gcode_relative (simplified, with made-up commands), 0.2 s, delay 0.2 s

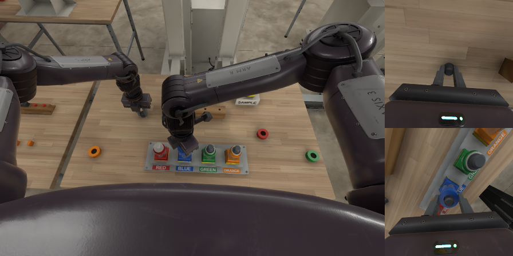R 348 43 114, 0 0 -100, -80 -61 0, 46. L 551 254 18, 0 0 -100, 0 -100 0, 21. Base. Head 2 62. Camera 121 4 695, 47 2 -88, 4 -100 0

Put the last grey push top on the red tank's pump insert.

T1 G91 G1 X0.0 Y0.0 Z0.0 A0.0 B-0.1 C-21.8 S31.8
T2 G91 G1 X0.0 Y0.0 Z0.0 A0.0 B0.0 C0.0 S0.0
